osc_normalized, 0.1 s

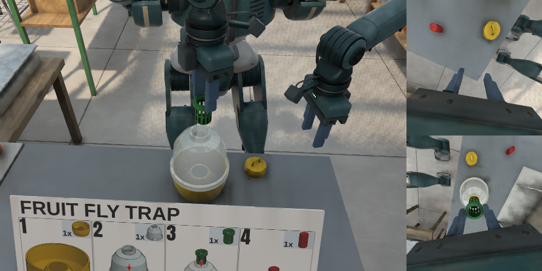R 452 -111 256, 0 0 -100, 94 33 0, 39. L 449 130 138, -1 0 -100, -100 -8 1, 46. Base. Camera 952 -184 643, -71 10 -69, 13 99 2

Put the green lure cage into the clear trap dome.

[0.000, -0.007, -0.027, 0.000, 0.000, 0.000, 0.44, 0.122, -0.053, -0.026, 0.000, 0.000, 0.000, 0.16, 0.000, 0.000, 0.000]
